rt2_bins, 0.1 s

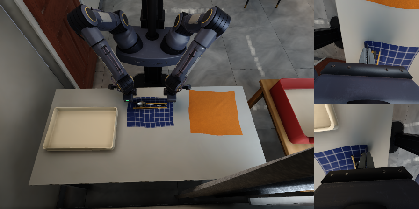R 416 -114 56, -20 0 -98, -98 -2 20, 2. L 409 126 57, -20 0 -98, 98 2 -20, 2. Base. Camera 975 48 986, -48 0 -88, -2 100 1

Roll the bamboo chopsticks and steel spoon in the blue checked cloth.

0 139 128 125 128 144 128 255 139 128 125 128 143 128 255 128 128 128
